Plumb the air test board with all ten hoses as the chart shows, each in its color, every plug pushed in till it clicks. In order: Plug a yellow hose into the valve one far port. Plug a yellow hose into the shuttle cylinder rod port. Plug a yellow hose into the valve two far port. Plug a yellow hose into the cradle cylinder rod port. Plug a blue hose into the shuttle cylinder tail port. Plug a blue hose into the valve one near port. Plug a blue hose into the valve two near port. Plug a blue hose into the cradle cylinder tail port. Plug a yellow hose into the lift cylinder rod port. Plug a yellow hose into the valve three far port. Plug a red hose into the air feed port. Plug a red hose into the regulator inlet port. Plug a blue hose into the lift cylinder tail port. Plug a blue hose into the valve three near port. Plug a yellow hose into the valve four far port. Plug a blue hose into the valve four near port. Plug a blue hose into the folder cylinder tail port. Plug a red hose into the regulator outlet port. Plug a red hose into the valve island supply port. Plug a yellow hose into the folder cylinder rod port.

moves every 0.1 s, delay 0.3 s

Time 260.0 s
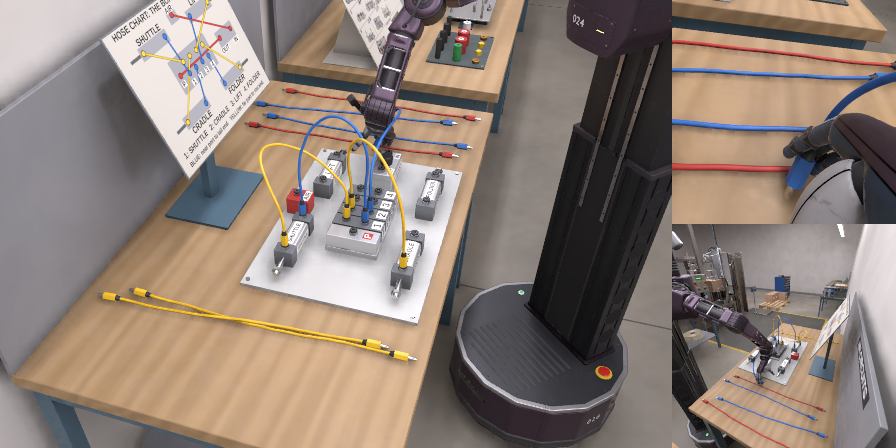C539 R519733618457587522565513575081t513489603i518587605m503588605r490590602l476586587e551640619

Ri500501499m500501500
Ri500502499
Rm500501500
hold
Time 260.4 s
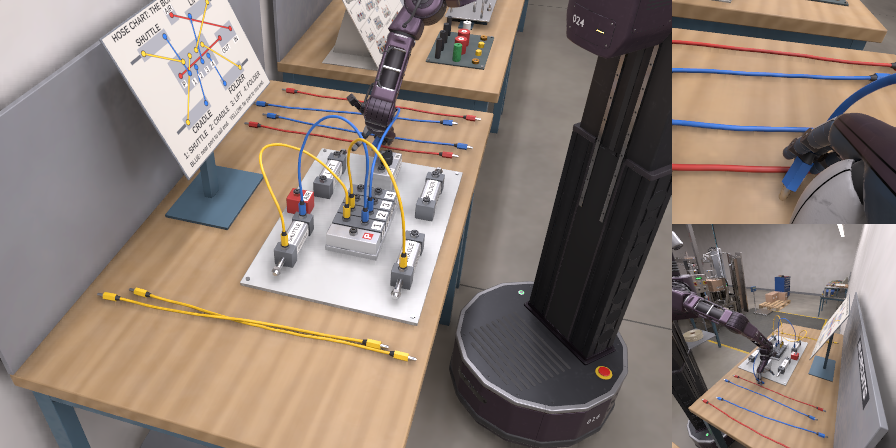C539 R519733618457587522565513575081t513489603i517586605m504588605r490590602l477586587e551640620

Ri500499500
hold
Ri500498501
Ri500497501
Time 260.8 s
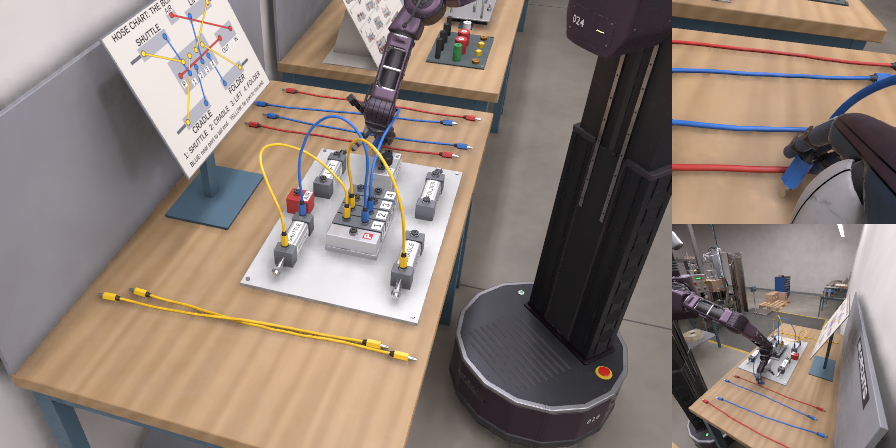C539 R519733618457587522565513575081t513489603i517587604m503589605r490590602l477587586e551640620

Ri500496501
Rm500501500
Ri500497501
Ri500497501
